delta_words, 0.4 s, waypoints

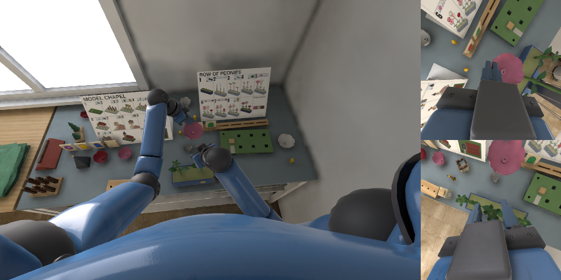R -49 674 312, -33 82 46, 81 0 58, 46. L -96 697 495, 43 88 18, 42 -2 -91, 4. Base. Camera 946, 0 87 49, 100 0 0

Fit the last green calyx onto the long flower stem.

R near 1 open 6 L left 82 up 71 near 8 tipaway 7 ccw 15 tipleft 2 close 4 B500500500
